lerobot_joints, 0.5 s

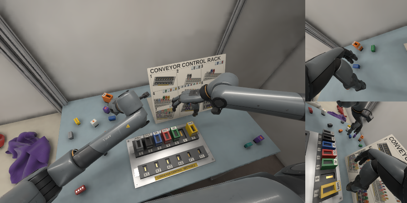R joints 15 90 -40 132 78 -35 -9, 450 -234 1019, 0 0 -100, 58 81 0, 76, tips 17 0 123, 28 93 125, 6 93 125, -13 40 67. L joints 28 19 -55 102 -3 -105 95, 522 55 980, 0 0 -100, -80 -61 0, 76, tips 17 0 123, 28 -93 125, 6 -93 125, -13 -40 66. Torso joints 803. Base. Camera 124 -15 1551, 61 -13 -79, -20 -98 0
{"right_j1.pos": 15.4, "right_j2.pos": 89.7, "right_j3.pos": -39.8, "right_j4.pos": 131.6, "right_j5.pos": 78.3, "right_j6.pos": -34.7, "right_j7.pos": -8.7, "right_grip.pos": 79, "right_thumb_x.pos": 16.6, "right_thumb_y.pos": 0.5, "right_thumb_z.pos": 123.3, "right_index_x.pos": 27.8, "right_index_y.pos": 92.8, "right_index_z.pos": 124.9, "right_middle_x.pos": 5.6, "right_middle_y.pos": 93.4, "right_middle_z.pos": 124.7, "right_ring_x.pos": -13.1, "right_ring_y.pos": 40.2, "right_ring_z.pos": 66.6, "left_j1.pos": 27.8, "left_j2.pos": 19.1, "left_j3.pos": -55.2, "left_j4.pos": 101.9, "left_j5.pos": -3.5, "left_j6.pos": -105.0, "left_j7.pos": 94.6, "left_grip.pos": 79, "left_thumb_x.pos": 16.8, "left_thumb_y.pos": -0.5, "left_thumb_z.pos": 123.3, "left_index_x.pos": 27.8, "left_index_y.pos": -93.2, "left_index_z.pos": 124.9, "left_middle_x.pos": 5.6, "left_middle_y.pos": -93.0, "left_middle_z.pos": 124.7, "left_ring_x.pos": -13.1, "left_ring_y.pos": -40.1, "left_ring_z.pos": 66.2, "t1.pos": 803.2, "forward.pos": 0.0, "left.pos": 0.0, "turn_left.pos": 0.0}

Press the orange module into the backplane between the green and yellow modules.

{"right_j1.pos": 15.5, "right_j2.pos": 89.7, "right_j3.pos": -39.8, "right_j4.pos": 131.6, "right_j5.pos": 78.3, "right_j6.pos": -34.8, "right_j7.pos": -8.7, "right_grip.pos": 79, "right_thumb_x.pos": 16.6, "right_thumb_y.pos": 0.8, "right_thumb_z.pos": 123.3, "right_index_x.pos": 27.8, "right_index_y.pos": 93.1, "right_index_z.pos": 124.9, "right_middle_x.pos": 5.6, "right_middle_y.pos": 93.5, "right_middle_z.pos": 124.7, "right_ring_x.pos": -13.3, "right_ring_y.pos": 40.3, "right_ring_z.pos": 66.8, "left_j1.pos": 39.3, "left_j2.pos": 16.3, "left_j3.pos": -46.6, "left_j4.pos": 76.6, "left_j5.pos": 2.8, "left_j6.pos": -97.3, "left_j7.pos": 96.7, "left_grip.pos": 79, "left_thumb_x.pos": 17.0, "left_thumb_y.pos": -0.5, "left_thumb_z.pos": 123.3, "left_index_x.pos": 27.8, "left_index_y.pos": -93.9, "left_index_z.pos": 125.0, "left_middle_x.pos": 5.6, "left_middle_y.pos": -92.8, "left_middle_z.pos": 124.6, "left_ring_x.pos": -13.2, "left_ring_y.pos": -40.1, "left_ring_z.pos": 66.3, "t1.pos": 802.8, "forward.pos": 0.1, "left.pos": 0.0, "turn_left.pos": 0.0}
